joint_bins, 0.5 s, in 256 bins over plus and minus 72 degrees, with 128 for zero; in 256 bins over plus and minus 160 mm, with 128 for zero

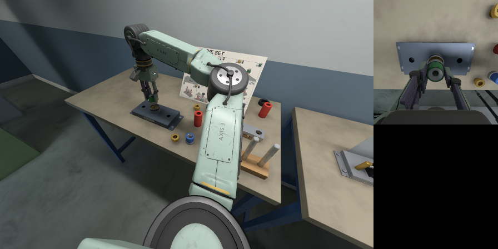R joints 12 112 -85 76 -69 100 -96, 728 273 126, 0 0 -100, -30 -95 0, 36. Torso joints 619. Base. Head 10 46. Camera 236 14 470, 69 12 -72, 17 -99 0

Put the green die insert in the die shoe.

129 127 127 130 127 126 129 57 128 128 128 128 128 128
